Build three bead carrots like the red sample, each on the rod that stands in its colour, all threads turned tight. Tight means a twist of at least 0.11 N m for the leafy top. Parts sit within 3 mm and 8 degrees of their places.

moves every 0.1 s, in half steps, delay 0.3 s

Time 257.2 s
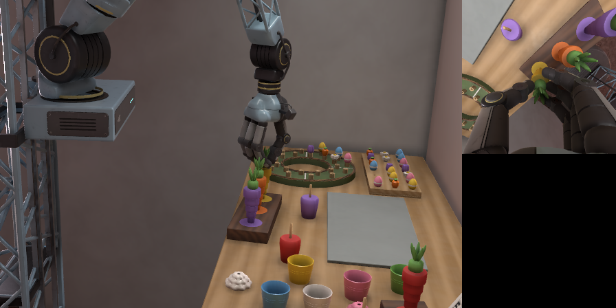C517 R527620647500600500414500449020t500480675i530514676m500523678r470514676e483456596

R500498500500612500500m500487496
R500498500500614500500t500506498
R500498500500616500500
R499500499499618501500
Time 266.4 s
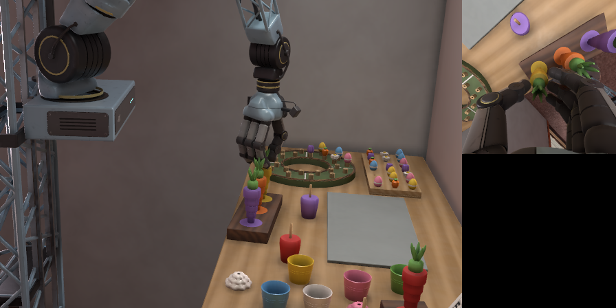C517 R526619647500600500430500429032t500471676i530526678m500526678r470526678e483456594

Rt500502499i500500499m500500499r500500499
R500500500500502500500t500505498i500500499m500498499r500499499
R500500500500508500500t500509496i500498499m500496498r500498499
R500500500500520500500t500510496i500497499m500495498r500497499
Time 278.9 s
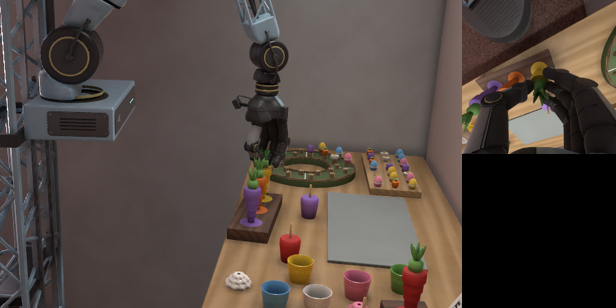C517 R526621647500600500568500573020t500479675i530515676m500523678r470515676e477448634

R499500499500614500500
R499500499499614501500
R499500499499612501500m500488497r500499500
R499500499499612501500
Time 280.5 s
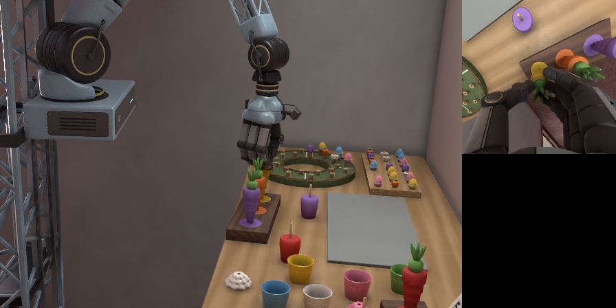C517 R526621647500600500436500423020t500479675i530515676m500523679r470514676e468456677

R499502501500590500500e489536559
R500502503500590500500e487544566
R500502503500592500500
R501500501500578500500
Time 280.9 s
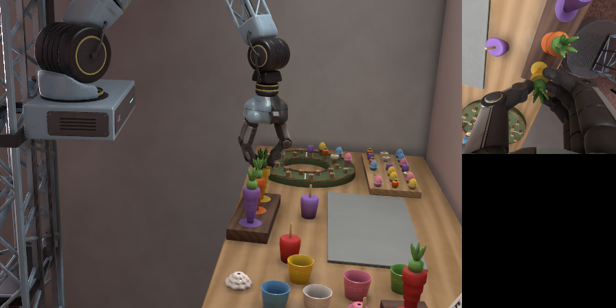C517 R526621647500600500400500493020t500479675i530515676m500523679r470514676e466461688

R500500500500546500500
hold
hold
R500502500500496500500t500507498i500499500m500489497
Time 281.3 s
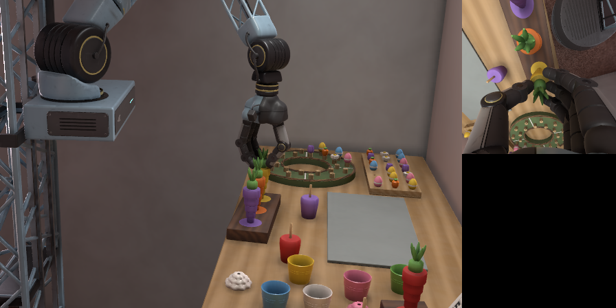C517 R526621647500600500415500552021t500479675i530515676m500523679r470514676e464469699

R500500500500492500500t500503499m500495499
R500496500500476500500t500499500i500501500m500501500
R500492500499460499500r500501500e495484486
R499486501499440499500t500499500i500502500m500501500r500502500e493474477
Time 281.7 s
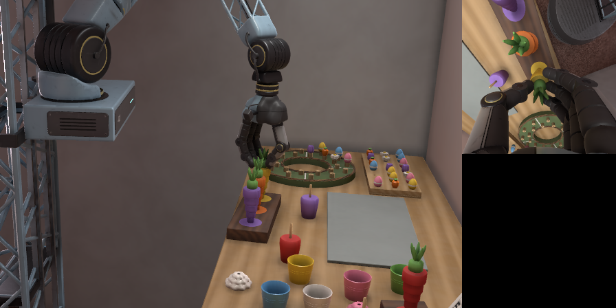C517 R526621647500600500418500558021t500479675i530515676m500523679r470514676e464469699

R496482501500422500500i500502500e492466464
R497486500500408500500t500498500i500503500m500502500r500503500e498462453
R500492500500402500500t500494500i500508501m500505500r500508501e504464448
R501496501500400500500t500493500i500509501m500505499r500510501e508466447
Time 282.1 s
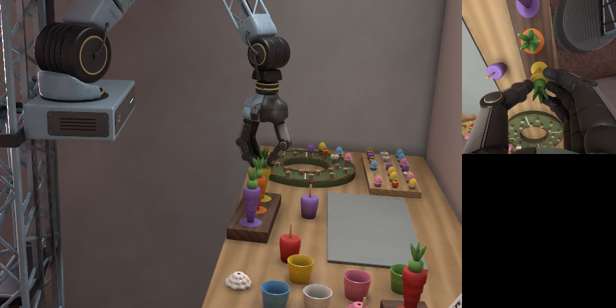C517 R526620647500600500406500534024t500477675i530516676m500524679r470515676e463466697

R501498499500398500500i500508501m500503499r500509501
R501498499500398500500i500506501r500506501
R500500500500396500500
R499500501501394501500
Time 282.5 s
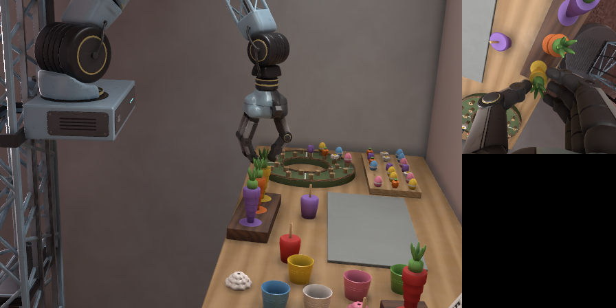C517 R525618647500600500405500468032t500473676i530522677m500528679r470522677e464459686

R500500500501392501500r500501500
R501498499501390499500e510480445
R500500500501390499500
R499500501500390500500
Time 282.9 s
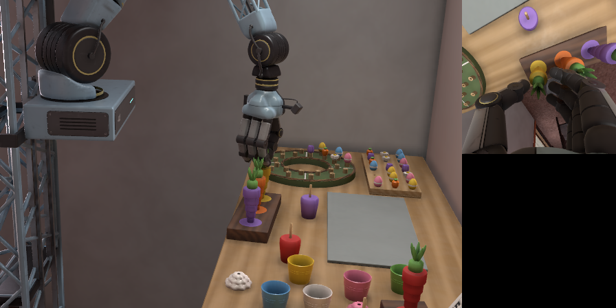C517 R525618647500600499451500413036t500470676i530528678m500529678r470527678e466453675

R500500500500388500500
R500498500501384501500
R500498500501384501500
R500500500500384500500
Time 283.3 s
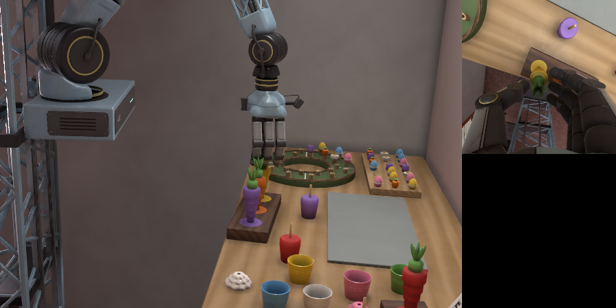C517 R526618647500600500527500404036t500470676i530528678m500529678r470528678e468449664

R499500499501384499500
R499500499501384499500
R500498497501384501500
R500500500500384500500
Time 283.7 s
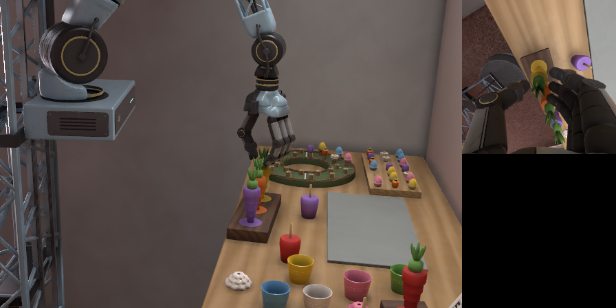C517 R526618647500600500584500445036t500470676i530528678m500529678r470528678e470447653

R500500500500384500500
R499500499500384500500
R500500500500384500500
R500500500500384500500e509502457
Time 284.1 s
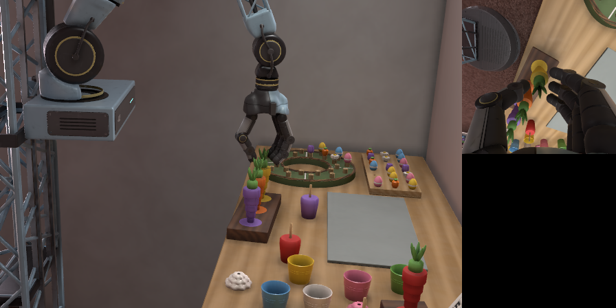C517 R526618647500600500594500534036t500470676i530528678m500529678r470528678e472446642

R500500500500384500500
R500500500501384501500
R501500499501384501500
R500500497500384500500
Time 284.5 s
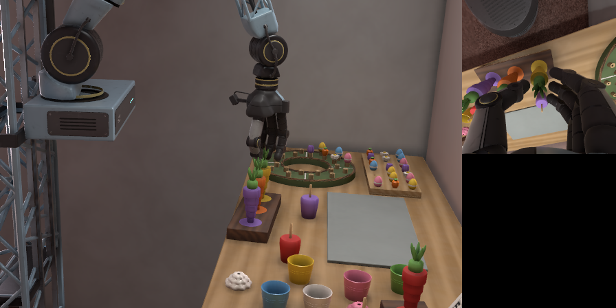C517 R525618647500600500538500592036t500470676i530528678m500529678r470528678e474446633

R499500499500384500500
R500500500500396500500
R501500499501436499500
R500500500501476499500
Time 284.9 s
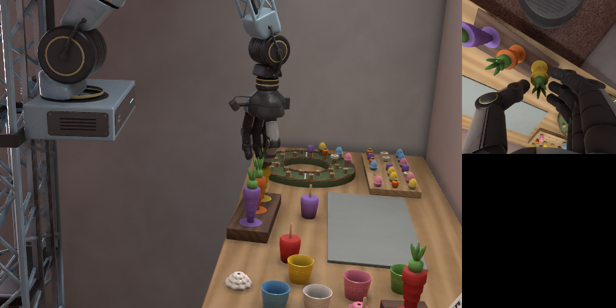C517 R526618647500600500458500591036t500470676i530528678m500529678r470528678e476447622

hold
hold
R500510500t500501500i500499500m500497499r500499500
R497518500t500504500i500495500m500494499r500495500
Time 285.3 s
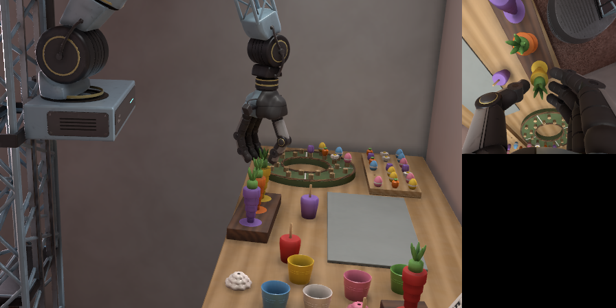C517 R525618647501600500420500560036t500470676i530528678m500529678r470528678e477448616

R499520501500504500500i500492500r500496500
R500512500500506500500t500504500i500496500m500496500r500496500
Rt500504500i500496500m500496500r500496500
Rt500504500i500497500m500496500r500496500
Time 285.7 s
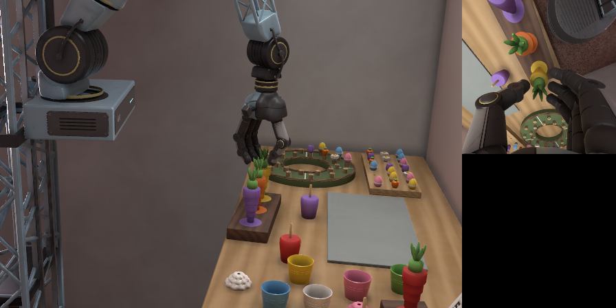C517 R525620647500600500420500560033t500471675i530527678m500527678r470527678e479449616

R500500500t500504500m500500501r500496500
Rt500499500i500501500r500501500
R500500500500508500500t500503499i500499500m500498499r500499500
R499500501500522500500t500507497i500497499m500494498r500498499
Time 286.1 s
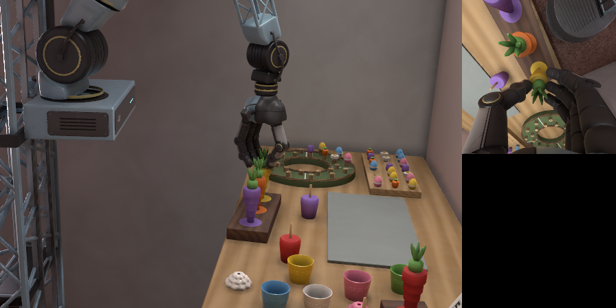C517 R525621647500600500422500562024t500475675i530521678m500522678r470522678e480450617

R499500501500554500500t500511496i500495498r500495498
R500500500500586500500e492494545
R499500501500604500500m500494498r500497499
R499498501500608500500m500492498
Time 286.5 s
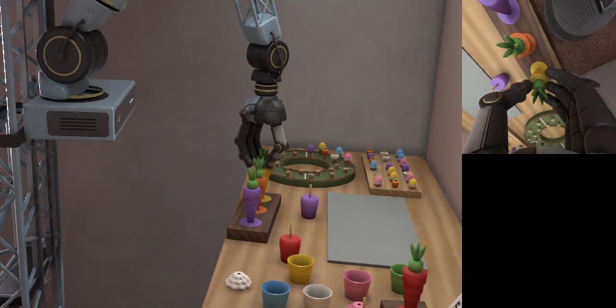C517 R525621647500600500426500567022t500477675i530519678m500522678r470520678e480449618

R499500501500608500500i500499500
R501500501500608500500
R501500501499608501500
R501500501499608501500r500499500
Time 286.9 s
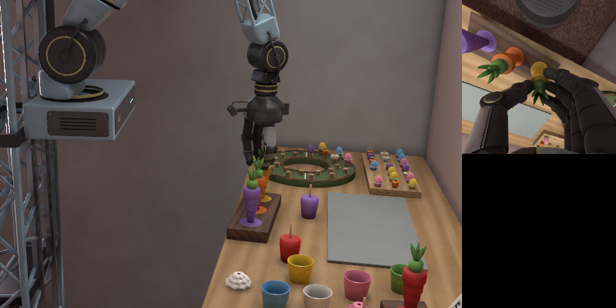C517 R525621647501600500483500599021t500478675i530516676m500523678r470516676e478448627

R500500500500608500500
R501500499500608500500
R501500499500608500500
R501500499499606501500i500499500m500491497e488504555
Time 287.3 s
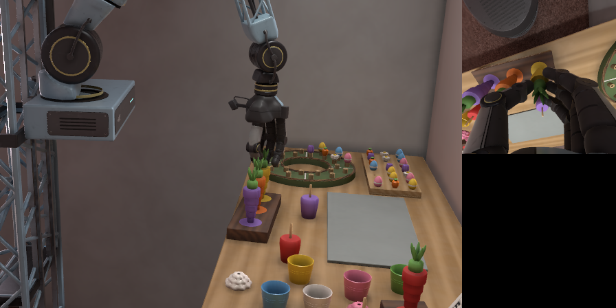C517 R525621647500600500556500583021t500479675i530515676m500523678r470516676e476448636

R500500500499606501500
R500500500499600501500t500508498m500490497
R499500499500566500500
R499500499500526500500
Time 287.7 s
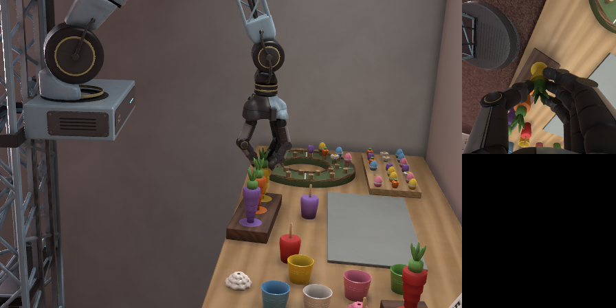C517 R525621647500600500598500521021t500479674i530515676m500523678r470515676e474448645

Rm500489497r500499500
hold
R500500500500500500500t500510497i500498500m500487497r500498500
R501502499500502500500t500517493i500494498m500483494r500494498
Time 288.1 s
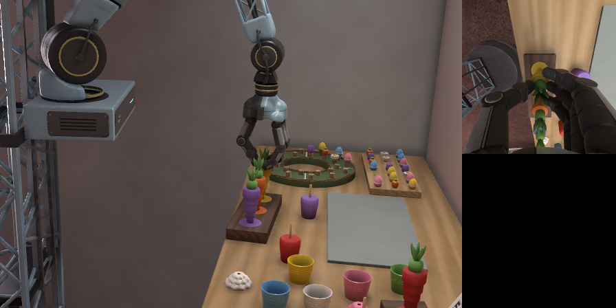C517 R525621648500600500596500473021t500480675i530514676m500524678r470515676e473449651

R504502499500506500500t500518492i500494498m500482494
R504502499500510500500t500518492i500494498m500481493r500495498
R501502499500514500500
R500502500500520500500r500498500
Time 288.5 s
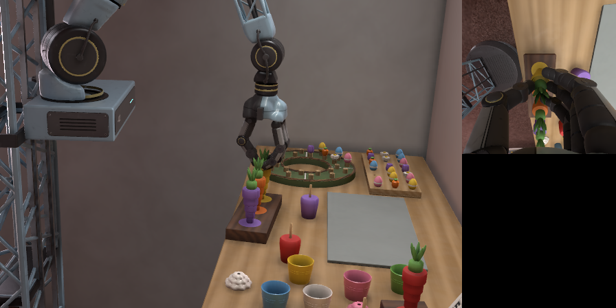C517 R525621647500600500596500473020t500481675i530512676m500524679r470513676e473449651

R500502500500526500500m500480494
R500502500500534500500
R499502501500540503500
R499502501500546503500
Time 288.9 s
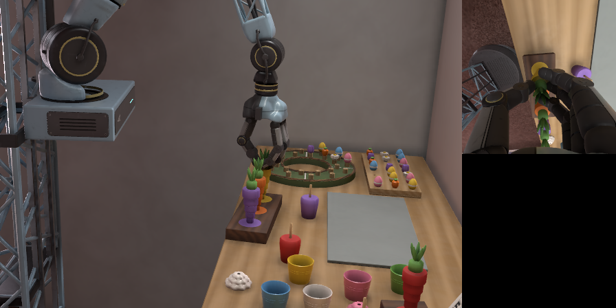C517 R525621648501600500593499464019t500481674i530507674m500524679r470508674e473449653

R499504501501550501500
R499504501500552500500t500517493m500478493r500499500
R499504501501552501500
R499504501500552503500
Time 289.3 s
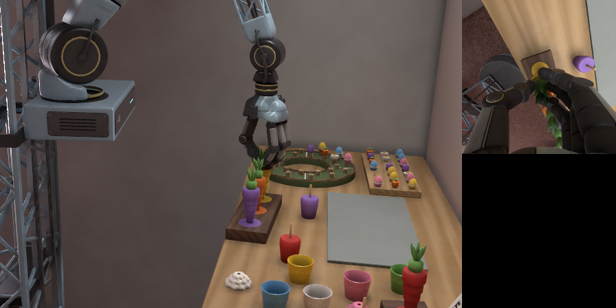C517 R525621648500600500581500441019t500482674i530507674m500525679r470507674e472449657

R499504501501552501500
R499504501501552501500
R499504501501554501500
R499504501501554501500e498512534
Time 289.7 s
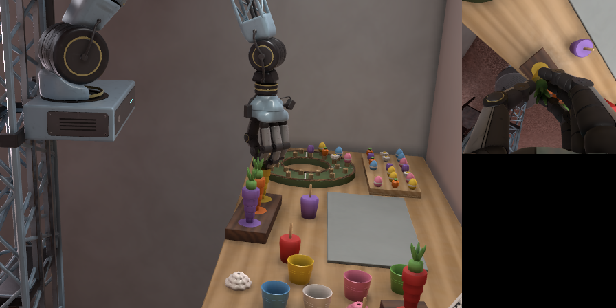C517 R526621648501600500555499416019t500483674i530507674m500525679r470507674e471450661

R500504503501552501500
R499504501501552501500i500499501m500475492
R499504501501554501500i500499500m500477493r500499500
R499504501501554501500m500475492
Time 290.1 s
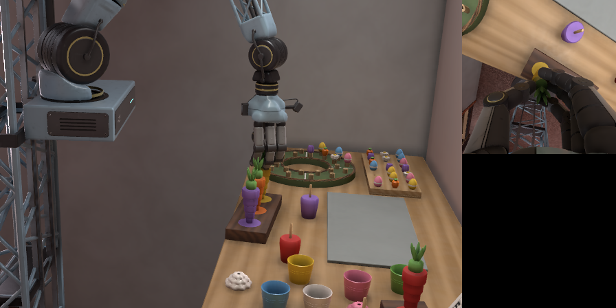C517 R526621648501600500521499402019t500483674i530507674m500526679r470506674e470452667

R499504501501552501500
R499504501501554501500
R499504501503554500500
R499504501503554500500
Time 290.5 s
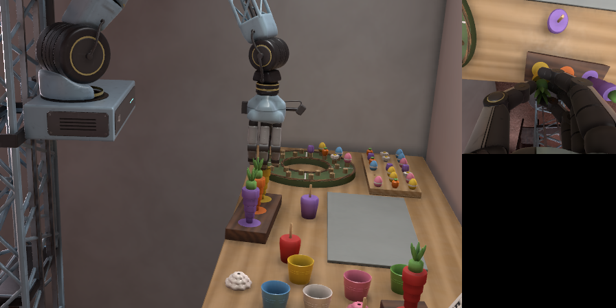C517 R526621648501600499486499401019t500484674i530506674m500526679r470506674e469454673

R499504501503550500500
R497506503501532501500t500515494i500499500m500474491
R497506503501514501500
R496506504m500477492
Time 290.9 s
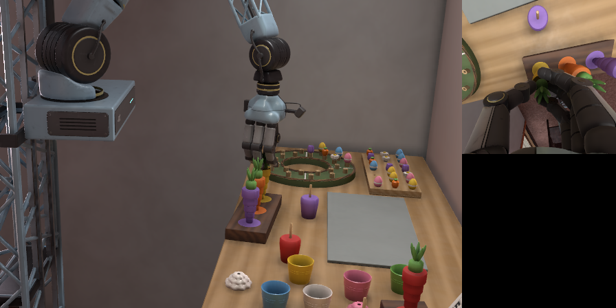C517 R527621648501600499452500413019t500484674i530506674m500526680r470506674e468456678

Rm500474491
Rt500513495m500479493
Rt500506498m500489497
R496506504501498499500t500499500m500499500
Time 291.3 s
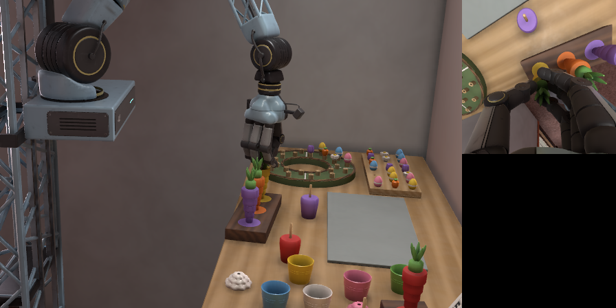C517 R527621647500600499440499420018t500485674i530505674m500526680r470506674e468457680

Ri500501500m500501500r500501500
Rt500499500i500502500
Rt500499500r500502500
R496500498t500498499i500503500m500500499r500503500
R497500497t500494500i500508501m500504499r500508501
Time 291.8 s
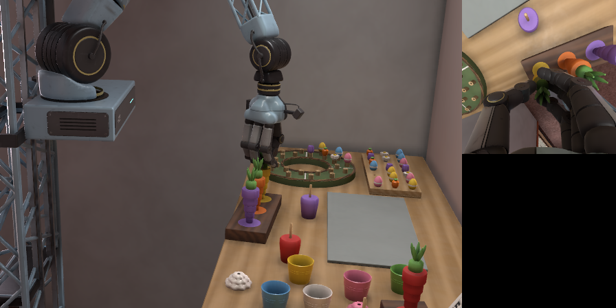C517 R527621648501600500441500419022t500483674i530505674m500529680r470506674e468457680

R497500497t500488501i500517503m500507499r500516503
R497500497t500483501i500520503m500508499r500520503
R497500497t500488501i500517503m500504499r500517503
R499498496t500494501m500501500
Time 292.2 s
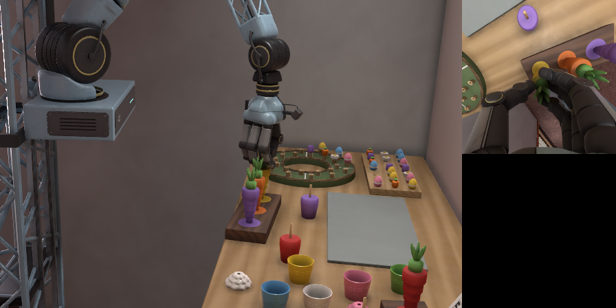C517 R526621648501600500441500420026t500480674i530509674m500529679r470509674e468457679

R500496497500502500500i500505501m500498500r500505501
R500484500m500497500
R500470500i500502500m500497499
R500454500m500497499r500501500
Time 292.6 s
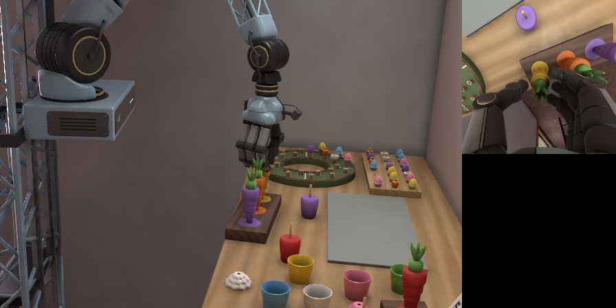C517 R526621647501600500441500420046t500467675i530528677m500536678r470528677e468457679

R500442500m500498500
R500442500
R500452500
R501470499
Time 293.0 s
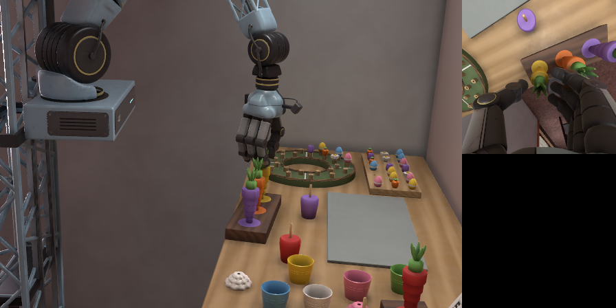C517 R526616647501600500440501420043t500466676i530531678m500533678r470531678e464454678

R500484500
hold
R500498500
Re500504508
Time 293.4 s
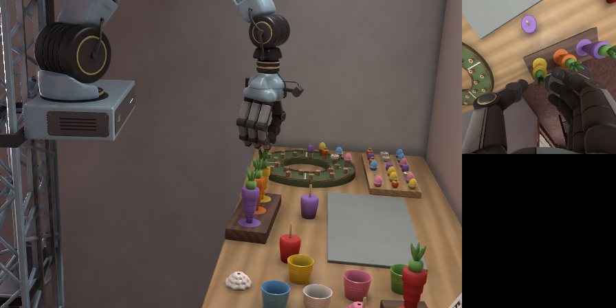C517 R526606647501600500440501420042t500466676i530532678m500532678r470531678e456449677

R500500500
hold
Rt500499500m500501500r500501500
Rt500496500i500504500m500504500r500505500
